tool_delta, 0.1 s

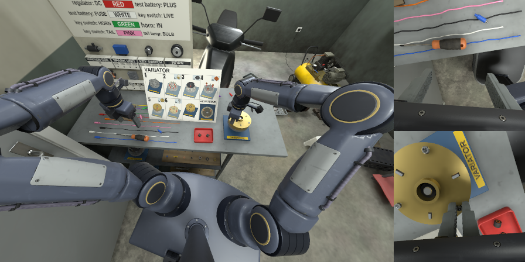R 191 569 409, 0 100 0, -44 0 -90, 8. L -298 475 336, 0 100 0, 95 0 -32, 80. Base. Head 17 59. Camera 677, 0 85 52, 100 0 0

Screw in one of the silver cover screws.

R500500500500500507515 L500500500 B500500500
